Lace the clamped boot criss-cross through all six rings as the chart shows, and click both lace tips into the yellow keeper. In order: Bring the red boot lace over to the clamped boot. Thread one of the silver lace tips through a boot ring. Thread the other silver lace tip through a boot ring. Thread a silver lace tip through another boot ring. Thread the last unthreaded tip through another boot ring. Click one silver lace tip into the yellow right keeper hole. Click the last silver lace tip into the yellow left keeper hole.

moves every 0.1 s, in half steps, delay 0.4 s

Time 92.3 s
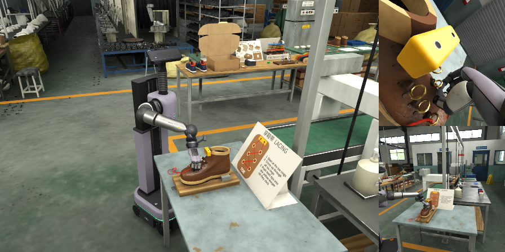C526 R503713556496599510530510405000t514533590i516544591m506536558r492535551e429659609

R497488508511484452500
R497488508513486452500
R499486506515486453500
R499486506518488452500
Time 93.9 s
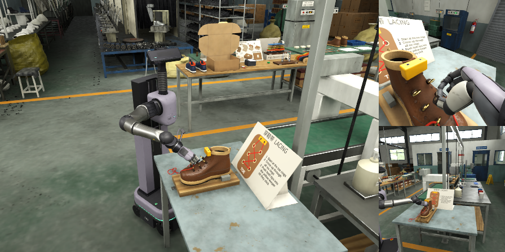C526 R506700561554578532551501414000t514533590i516544591m506536558r492535551e408668609

R564476533476512561500
R572488535477504563500t501503498m500501499r500500499
R562494533481502554500t501503499
R542496524488500535500t501502499i500498500
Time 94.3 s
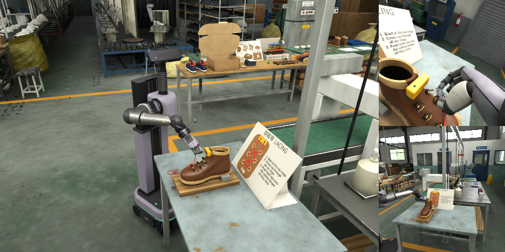C526 R510690562538591515531502405000t514533590i516544591m506536558r492535551e420656610

hold
hold
R501498506499500502500
hold
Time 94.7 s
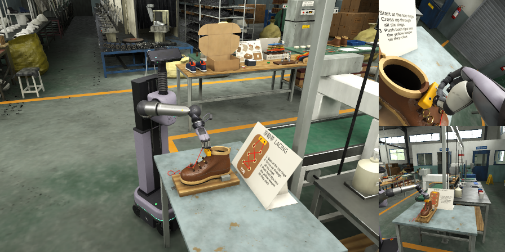C526 R520688567508600503528500404000t515533590i516544591m506537557r492535551e439649614

hold
R501504503502496489500
R498510503504494482500
R498514503504494482500
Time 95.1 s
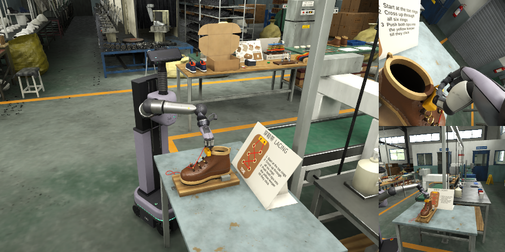C526 R521688567503600501528500404000t515532590i516544592m506537557r492535550e441649615

R498514503503496488500
hold
hold
hold
